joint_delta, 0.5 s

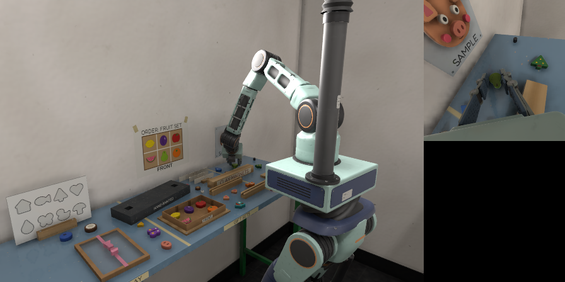R joints 18 59 21 111 -126 55 -26, 606 -155 833, 52 -56 -64, -73 -68 0, 33. Torso joints 399. Base. Camera -496 819 1333, 77 -58 -25, -60 -80 -1

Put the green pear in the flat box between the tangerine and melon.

R424464575478784634488498 B500500500
